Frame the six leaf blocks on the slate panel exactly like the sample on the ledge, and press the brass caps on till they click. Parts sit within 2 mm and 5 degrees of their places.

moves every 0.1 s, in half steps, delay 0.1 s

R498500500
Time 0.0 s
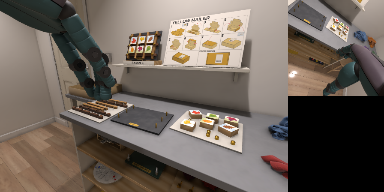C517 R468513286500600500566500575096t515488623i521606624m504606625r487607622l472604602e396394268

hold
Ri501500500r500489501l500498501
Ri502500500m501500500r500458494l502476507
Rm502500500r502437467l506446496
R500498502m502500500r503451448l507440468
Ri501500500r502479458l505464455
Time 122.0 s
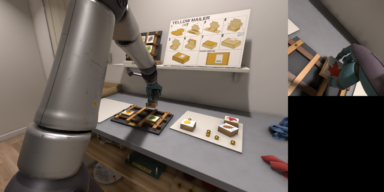C517 R503564428500600500537500593033t515514624i515580625m507545562r490542556l478542551e473475324

R386504518500518500500
R417520513
R456536507500508500500
R485532501
hold
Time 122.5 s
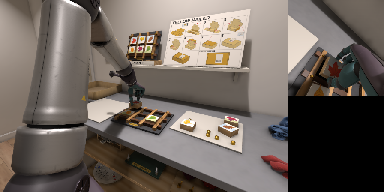C517 R482567432500600499547500588033t515514624i515580625m507545562r490542556l478542551e460475328

hold
hold
hold
R500500500497500493500
R500504500492500488500e493506513
R500508500492498488500
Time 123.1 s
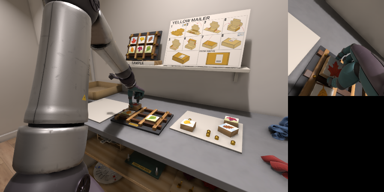C517 R481570432501600499548501588033t515514624i515580625m507545562r490542556l478542551e459475329

R500508498
R498506498
R496504499502500500500
R500510498506500510500
R505516495509500516500
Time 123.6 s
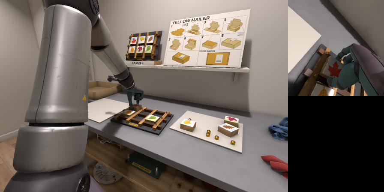C517 R481571432506600496548501588033t515514624i515580625m507545562r490542556l478542551e458476331

R508514493
R503506495505500507500
hold
hold
R500498498
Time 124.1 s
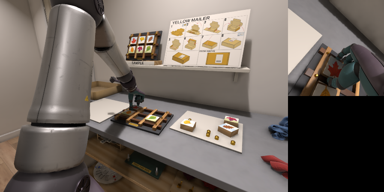C517 R481574432498600500548501588033t515514624i515580625m507545562r490542556l478542551e461476331

Rt500514498i501486498r500501500
Rt500505500i500495500r500501500
Rt500499500i500501500r500499500
Rt500497500i500503500r500499500
Rt500496500i500504500
hold
Ri500501500m500499503r500499502l500499502
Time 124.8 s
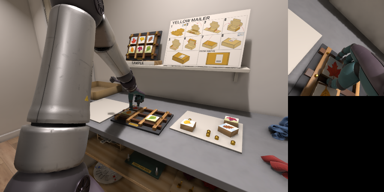C517 R481574432498600500548501588039t515510625i515584626m507545562r490542556l478542550e461476331

Rm500499505r500500503l501498502
R500494498r500500503
R503476497r500500502l500500502
R510458494l500500501
R542452485500502500500m500500503r500499503l500500502
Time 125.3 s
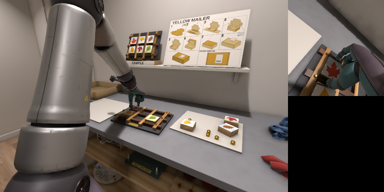C517 R482572432498600500548501588040t515509625i515584626m507544567r490541559l478540553e461476330

R577462474m500500505r500498503
R606476464500504500500m500500505r500498503l500500502
R617488460500504500500r500500502
R619494461500504500500m500500502r500500502l500500502
R619496461500504500500r500500502
